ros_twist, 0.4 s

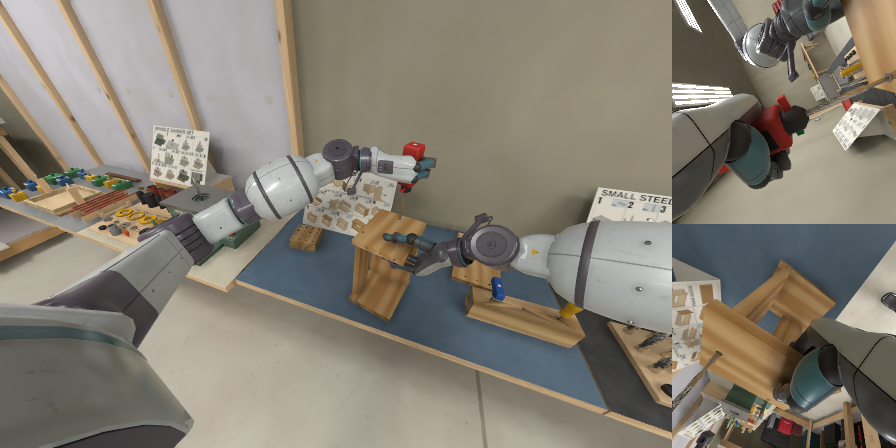R 667 179 1038, 2 100 1, 2 1 -100, 11, tips 23 40 153, 32 72 155, 7 72 154. L 834 152 1218, 87 -49 -2, 48 87 -13, 0, tips 13 -57 140, 27 -38 131, 8 -44 97. Base. Head 33 36. Camera 192 47 1450, 68 44 -59, 54 -84 0

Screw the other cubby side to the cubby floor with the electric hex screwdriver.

right_twist: {linear: {x: 0.000, y: 0.000, z: 0.000}, angular: {x: 0.00, y: 0.00, z: 0.00}}
right_gripper: {position: 0.000}
right_thumb: {thumb_x: 0.000, thumb_y: 0.000, thumb_z: 0.000}
right_index: {index_x: 0.000, index_y: 0.000, index_z: 0.000}
right_middle: {middle_x: 0.000, middle_y: 0.000, middle_z: 0.000}
left_twist: {linear: {x: -0.001, y: -0.001, z: -0.004}, angular: {x: 0.00, y: 0.00, z: 0.00}}
left_gripper: {position: 0.000}
left_thumb: {thumb_x: 0.000, thumb_y: 0.000, thumb_z: 0.000}
left_index: {index_x: 0.000, index_y: 0.000, index_z: 0.000}
left_middle: {middle_x: 0.000, middle_y: 0.000, middle_z: 0.000}
cmd_vel: {linear: {x: 0.000, y: 0.000}, angular: {z: 0.000}}
head: {pan: 0.00, tilt: 0.00}
